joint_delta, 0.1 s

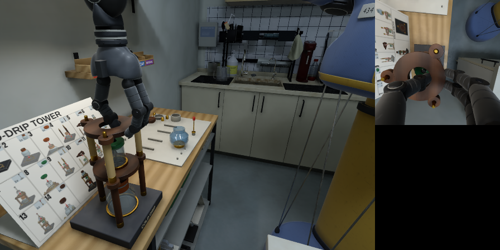R joints 105 3 -121 67 -68 26 7, 919 60 297, -1 -1 -100, -85 53 1, 24, tips 0 -24 176, 15 23 178, -15 23 178. Torso joints 846. Base. Camera 873 518 492, -21 -89 -40, -97 23 1

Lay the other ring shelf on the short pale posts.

R500500500500500500500504t500497500i500503500m500503500
